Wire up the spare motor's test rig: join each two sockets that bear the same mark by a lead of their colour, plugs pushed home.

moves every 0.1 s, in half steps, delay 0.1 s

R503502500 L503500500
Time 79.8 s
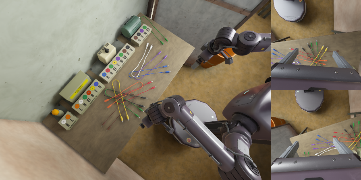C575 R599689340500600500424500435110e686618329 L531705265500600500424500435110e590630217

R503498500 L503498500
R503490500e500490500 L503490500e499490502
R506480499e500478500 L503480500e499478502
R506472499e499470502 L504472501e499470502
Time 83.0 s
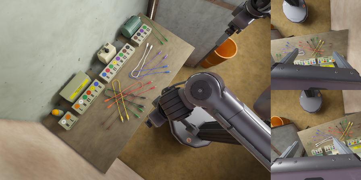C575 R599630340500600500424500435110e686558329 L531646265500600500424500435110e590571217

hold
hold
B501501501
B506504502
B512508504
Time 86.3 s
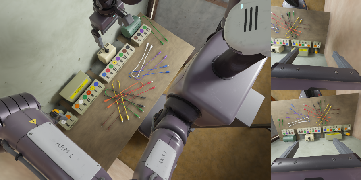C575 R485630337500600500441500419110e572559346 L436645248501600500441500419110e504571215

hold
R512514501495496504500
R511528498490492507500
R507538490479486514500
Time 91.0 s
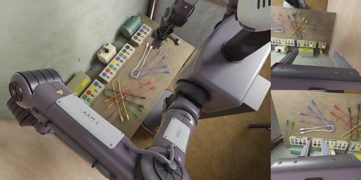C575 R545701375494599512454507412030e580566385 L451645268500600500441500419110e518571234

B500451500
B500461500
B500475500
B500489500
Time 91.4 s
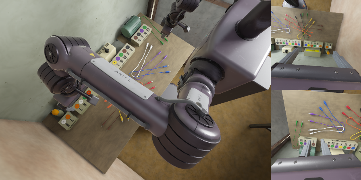C575 R555701390493599512454507411030e590566400 L461645283500600500441500419110e528571249

hold
hold
hold
R504502501502500501500
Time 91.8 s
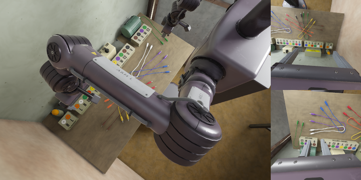C575 R554701389494599512454508411030e590566400 L460646281501600500441500419110e529571249

hold
R506502505
hold
hold
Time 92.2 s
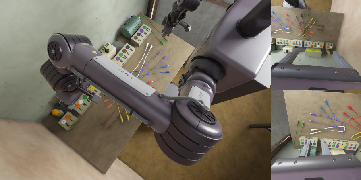C575 R555701390493599513454508412030e590566400 L461645282500600500441500419110e529571249

hold
L506516502500506500500
L509532504502514501500
L516556499506522502500
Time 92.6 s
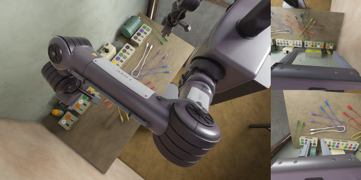C575 R555701389493599513454508411030e590566400 L461649282500600500437501422110e528572247

L519576492512526501500
L524594485517530501500
L527606485519534502500e509560439
L527610488519536505500e513552450
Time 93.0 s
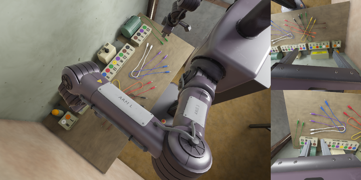C575 R555701389493599513454508411030e590566400 L465669279501599512421508440110e529584234

L527608491518536509500e514546458
L528610493515536514500e514536468
L525610497508536519488
L522606501501536526500
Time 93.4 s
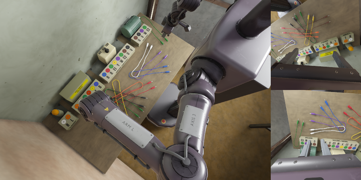C575 R555701389493599513454508411030e590566400 L470694278497597523406505465110e531593227

L520602507494536531462
L516598512490536533500
L512592517485536533460
L509584524479538531465
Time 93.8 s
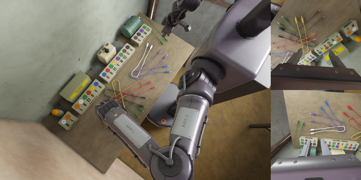C575 R555701389493599513454508412030e590566400 L473715281479596520402480494070e526599226

L507578530474540528460
L503570535467540523500
L499562537464540520500
L498556539463540515500
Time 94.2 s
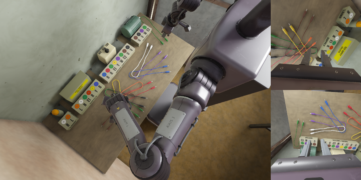C575 R555701389493599513454508412030e590566400 L473731289467594506411466530030e516620227

L498552542460540510500
L496548545458540506500
L495546546458540503500
L495552546459540501500
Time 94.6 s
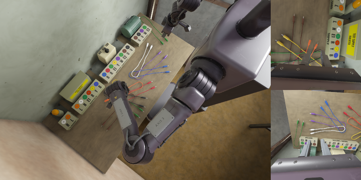C575 R555701389493599513454508411030e590566400 L472743298462592488427478565030e511651236

L497558543460540500500
L500568533467534500500
L504574521477526500500
L504562508487518500500
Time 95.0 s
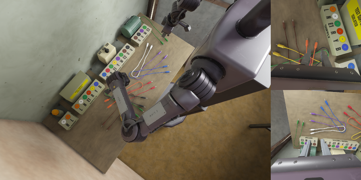C575 R555701390493599513454508412030e590566400 L472757306458588476447498585030e509667251

L503542502493512502500
L504522501
L503506500
hold
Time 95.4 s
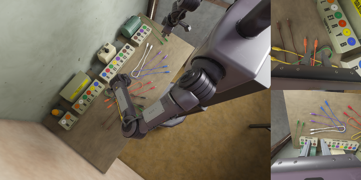C575 R555701389493599513454508411030e590566400 L472763306456586476452500588030e509668252

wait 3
L503502500
L504502501
hold
hold
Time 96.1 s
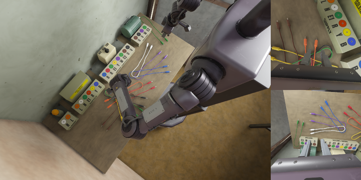C575 R555701389493599513454508411030e590566400 L472763306456586476452500588030e509668252

hold
L495508496501502496500
L487518490504504491500
L475528486507504488500
L468536483508506486500
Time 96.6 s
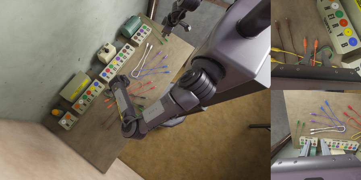C575 R555701389493599513454508411030e590566400 L470766305460589478454500589030e509666251

L471542483508506486500
L478542486506504489500
L488534493505502494500
L496524499
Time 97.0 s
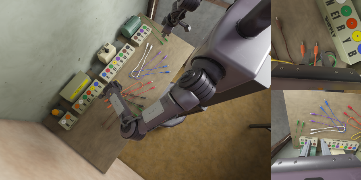C575 R555701389493599513454508411030e590566400 L463775301468593484457500590030e508667252

L503514500
hold
hold
L502500501500500500470
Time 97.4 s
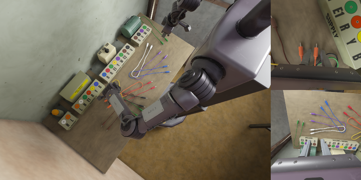C575 R555701389493599513454508412030e590566400 L463777301468594485457500590030e508667252

hold
hold
L503500500
hold
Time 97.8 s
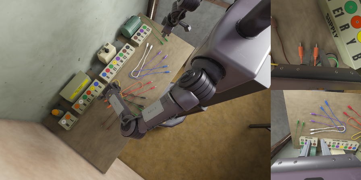C575 R555701389493599513454508412030e590566400 L463777301468594485457500590013e508667252

hold
hold
hold
L503482500
L503460500500502500500
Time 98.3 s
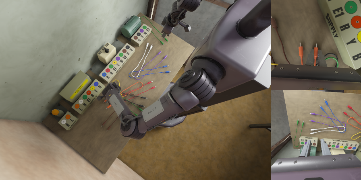C575 R555701389493599513454508411030e590566400 L463776301468594485457500590011e508666252

L506434499504502498500
L510412500511500496500
L516396499516498492500
L520386500520494490500
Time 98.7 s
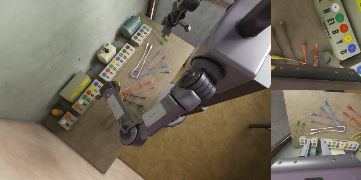C575 R555701389493599513454508411030e590566400 L465757301471595492457494590011e508656243

L523380503525488487500
L525380504529484485500
L526382502529482482500
L529382502529480482500
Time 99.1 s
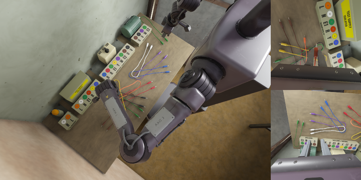C575 R555701389493599513454508411030e590566400 L469730301481598510446481582011e511636232

L529382502529480479500
L529382502530482477500e547406468
L529380502530484477500
L530378500529486479500
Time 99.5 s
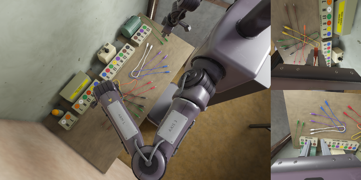C575 R555701389493599513454508412030e590566400 L475704301493596529432474568011e522614224

L530378497527490478500
L528378496527492478500
L526376495527494478500
L526374492529496479500
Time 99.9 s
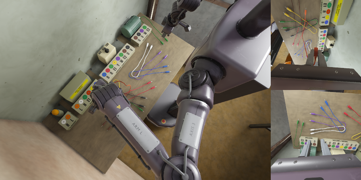C575 R555701389493599513454508411030e590566400 L481677300505588547423473558011e536603220

L527374491527498481500
L526372489526500482500
L525372487527504485500
L525374487527506488500
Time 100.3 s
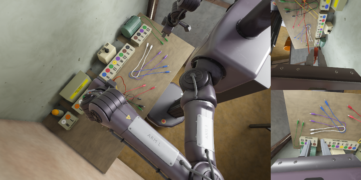C575 R555701389493599513454508411030e590566400 L486649297515576563419473553011e547600218

L523384487523506490500
L520400487519504492500
L516426492516504495500
L512450494512504497500
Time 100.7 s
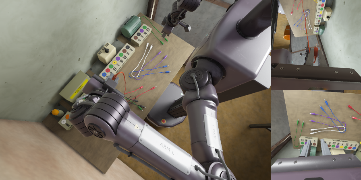C575 R555701389493599513454508411030e590566400 L490627295521565573419470551011e551597218

L508474496
hold
hold
hold
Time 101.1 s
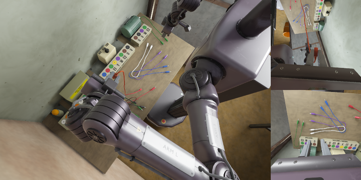C575 R555701389493599513454508411030e590566400 L491624294523563574420469551011e552596219

hold
hold
hold
hold
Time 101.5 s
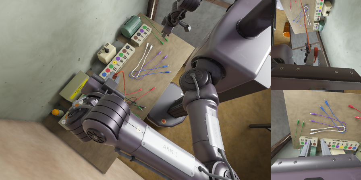C575 R555701389493599513454508411030e590566400 L491624294523563574420469551011e552596219

hold
hold
hold
L494500488499494502500
L481498473499488502500
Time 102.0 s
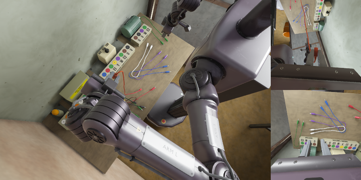C575 R555701389493599513454508412030e590566400 L490624293521564574419469550011e552596219

L464496452496480502500
L447494434494474505500
L429492425494470508500
L415494420493468510500
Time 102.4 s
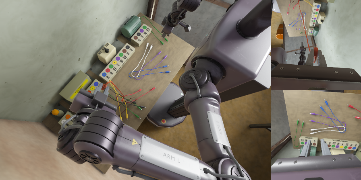C575 R555701389493599513454508411030e590566400 L478622280505567574412468535011e554590222

L410502416493468510500
L410512416491468508500
L421538422488472506500
L435568430486478502500
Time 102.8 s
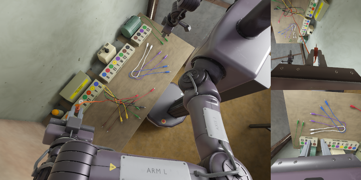C575 R555701389493599513454508411030e590566400 L458626261485572568408465517011e548587224

L455598453485484496500
L471618478482490491500
L484628498480494487500
L491626508478494486500
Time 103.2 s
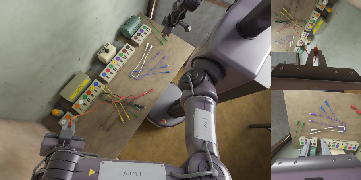C575 R555701389493599513454508411030e590566400 L450650254484581557405473513011e540592224

L492624514477488485500
L491624516478482483500
L488622519483478487500
L484618521486474492500
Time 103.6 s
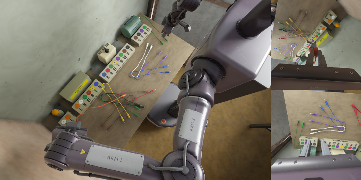C575 R555701389493599513454508412030e590566400 L447678258489590542401486504011e530600224

L482616524490468497500
L481612528498462503500
L478604529508458509500
L475596529517456513500
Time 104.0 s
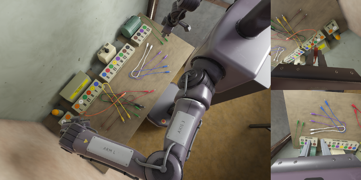C575 R555701389493599513454508411030e590566400 L441703263478591536404486477011e526611223

L475586529527456518500
L474578531533458520500
L473568529539462522500
L470564530543464523500
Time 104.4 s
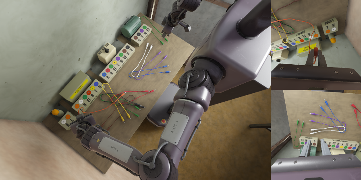C575 R555701389493599513454508411030e590566400 L435722270454577545418484444011e523619223

L465562533544466521500
L460564540544470518500
L454574548533476513500
L449582554521482506500
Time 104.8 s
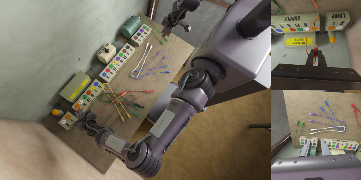C575 R555701389493599513454508411030e590566400 L425737279435555552435495424011e512636231

L450582552513488503500
L458572541507492500500
L475558526503494500500
L487540513
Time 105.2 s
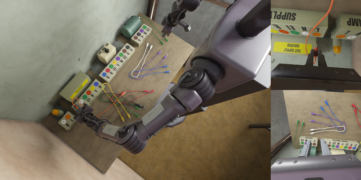C575 R555701389493599513454508412030e590566400 L416753288431551551441500419011e507656244

L496520505
hold
hold
hold
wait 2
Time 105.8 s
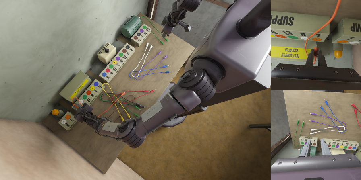C575 R555701389493599513454508411030e590566400 L415756289431551551441500419011e507659246

L500500500
hold
L500498500
hold
hold
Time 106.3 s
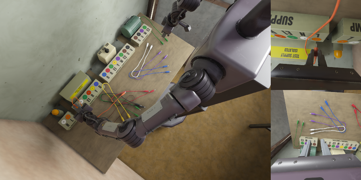C575 R555701389493599513454508411030e590566400 L415756289431551551441500419011e507659247

hold
L503508502
L505516504502500501500
L505518504
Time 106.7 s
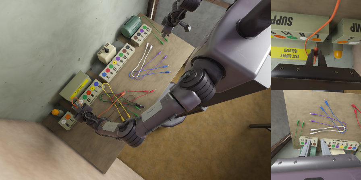C575 R555701389493599513454508411030e590566400 L415757289431551551441500419011e507661248

L503514500
L503512500
L503512500
L503514500
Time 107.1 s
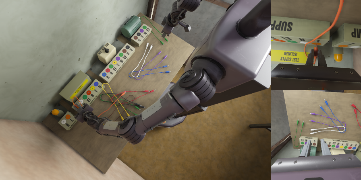C575 R555701389493599513454508411030e590566400 L415760289430550551441500419011e507664250

L504516501
L506520499
L506520499
L507522498
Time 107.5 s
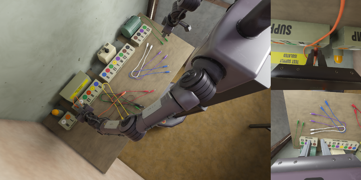C575 R555701389493599513454508411030e590566400 L415762289430549552441500419011e508667253

L507524498
L507522498
hold
L506510499
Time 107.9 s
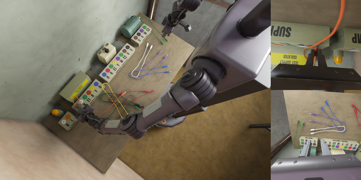C575 R555701390493599513454508412030e590566400 L415763289429549552441500419011e509669254

L504504501
L504500501
L504498501
L504496501
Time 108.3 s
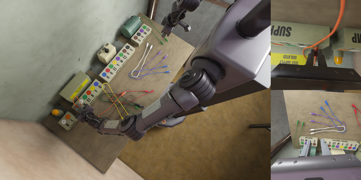C575 R555701389493599513454508411030e590566400 L415763289430551551441500419011e508667252

hold
hold
L504496501502500501513
hold
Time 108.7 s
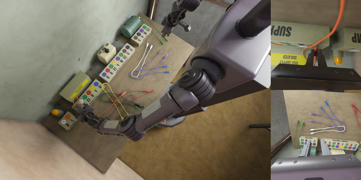C575 R555701389493599513454508411030e590565400 L415763289430551551441500419011e508667252

hold
hold
hold
hold
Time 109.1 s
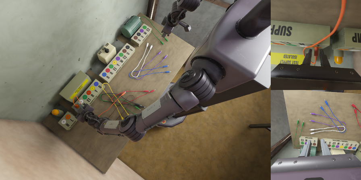C575 R555701389493599513454508411030e590565400 L415762289430550551441500419024e508666252

L508496496
L517486491
L535472481502498494500
L557460478505496484500
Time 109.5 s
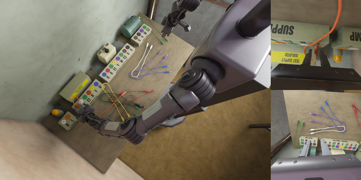C575 R555701389493599513454508412030e590566400 L419759287431551551442502419024e508661246

L557458481515492474500
L540466490527488465500
L518476499536484460500
L503482502539482459500
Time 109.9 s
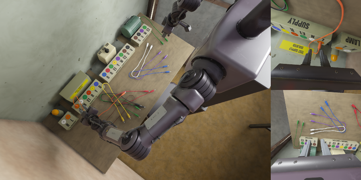C575 R555701389493599513454508411030e590566400 L428752284440558555454531417024e510648236

L497486500539482459500e496492502
L496486499539480459500
L499484502539480459500
L503484502537482458500
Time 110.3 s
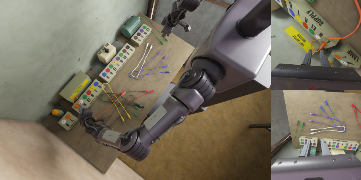C575 R555701389493599513454508412030e590566400 L426748284449557564481565427024e510648237

L513480500536484457500
L528476496534488455500
L556470490526496462500
L592464485518506476500
